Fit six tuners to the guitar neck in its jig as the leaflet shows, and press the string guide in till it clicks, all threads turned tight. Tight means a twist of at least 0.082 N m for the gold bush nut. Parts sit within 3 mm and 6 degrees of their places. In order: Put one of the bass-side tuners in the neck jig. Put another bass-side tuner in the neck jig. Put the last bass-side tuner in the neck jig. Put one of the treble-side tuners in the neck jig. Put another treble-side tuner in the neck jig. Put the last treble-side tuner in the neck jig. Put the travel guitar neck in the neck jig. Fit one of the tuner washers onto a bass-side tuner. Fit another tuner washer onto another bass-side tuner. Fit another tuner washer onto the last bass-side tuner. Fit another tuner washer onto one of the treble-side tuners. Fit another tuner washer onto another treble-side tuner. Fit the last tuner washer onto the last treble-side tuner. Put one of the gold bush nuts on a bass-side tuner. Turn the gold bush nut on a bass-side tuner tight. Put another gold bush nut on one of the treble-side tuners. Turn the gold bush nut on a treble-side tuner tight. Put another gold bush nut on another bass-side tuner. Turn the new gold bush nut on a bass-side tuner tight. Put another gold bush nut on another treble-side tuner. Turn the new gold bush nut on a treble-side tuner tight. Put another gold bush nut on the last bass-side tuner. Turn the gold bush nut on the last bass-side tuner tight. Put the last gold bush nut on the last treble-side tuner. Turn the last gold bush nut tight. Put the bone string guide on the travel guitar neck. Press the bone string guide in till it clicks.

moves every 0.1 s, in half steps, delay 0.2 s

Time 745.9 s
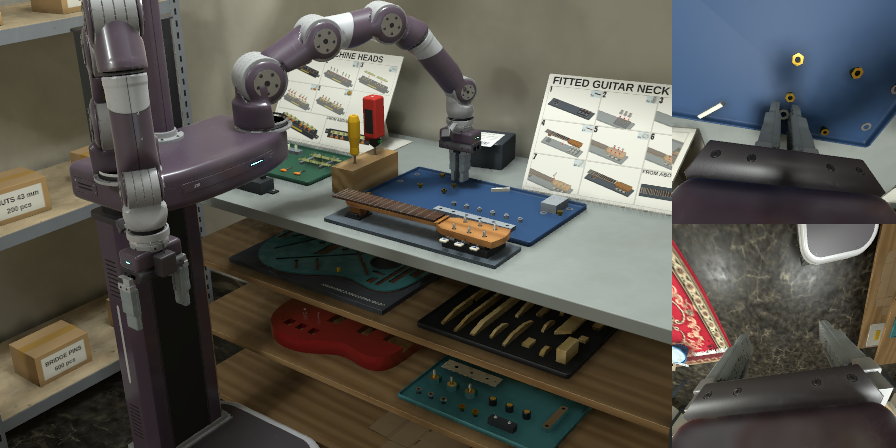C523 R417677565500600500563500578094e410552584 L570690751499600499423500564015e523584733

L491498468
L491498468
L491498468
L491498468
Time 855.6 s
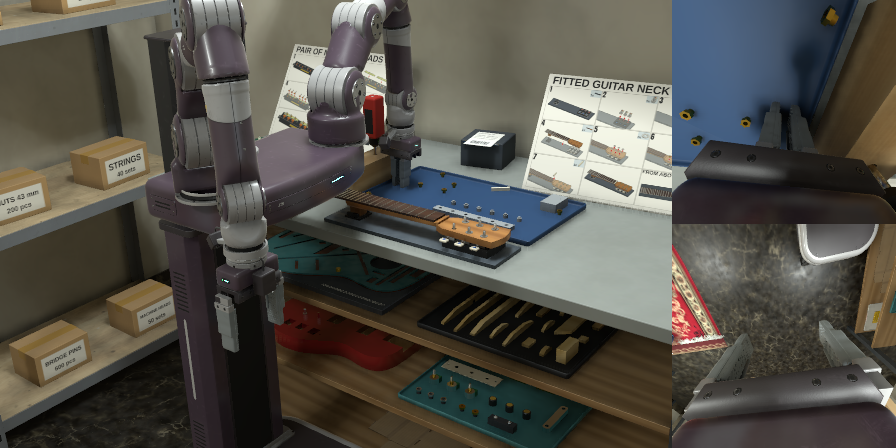C523 R459676545500600500563500578094e452553566 L533693757499600501425499566014e524569740

hold
hold
hold
hold
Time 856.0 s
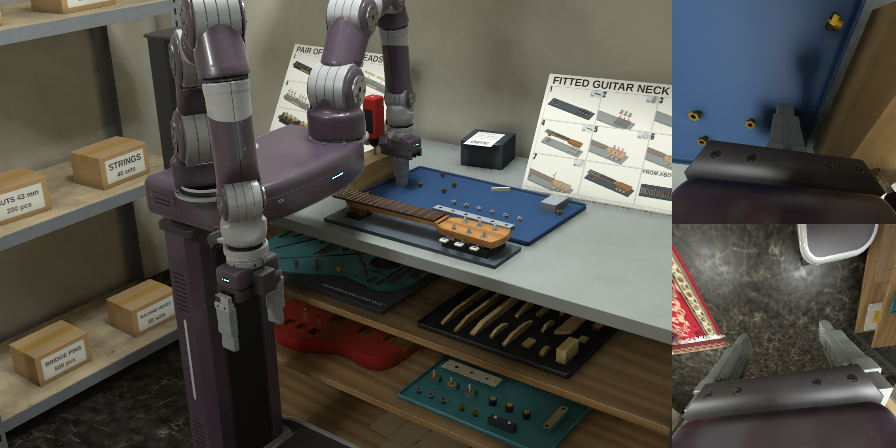C523 R459677545500600500563500578094e452553566 L534694757500600500425500566000e524569740

hold
L503480493500500500519
L510464485
L530470464
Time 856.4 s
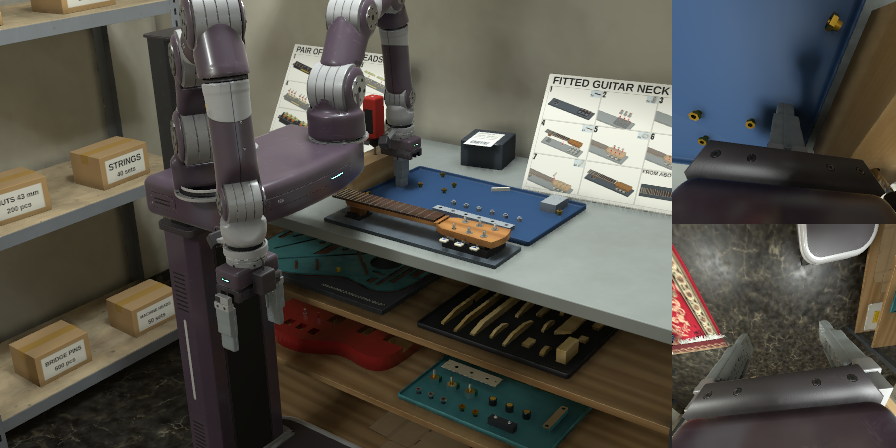C523 R459677545500600500563500578094e452553566 L534693757500600500425500566000e524568739

L550486440
L561496426
L564498424
L563498423499500498500
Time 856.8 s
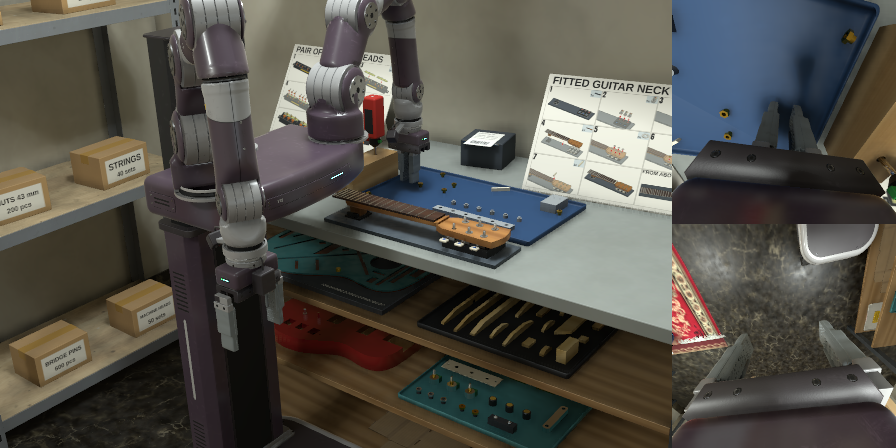C523 R459677545500600500563500578094e452553566 L541688747500600500425500566019e531564730

L563500423
L561500426
L553500433
L539502451
